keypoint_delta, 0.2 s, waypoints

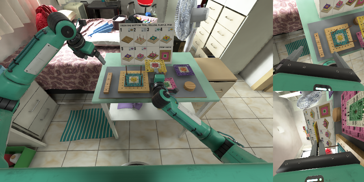R 115 422 520, -1 1 100, 0 100 -1, 5. L -224 335 511, 18 90 39, 91 -1 -41, 108. Base. Camera 557, 0 76 65, 100 0 0

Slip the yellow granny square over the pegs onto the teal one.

R456503468497502500497493501 L500500500500500500500500500 B500500500
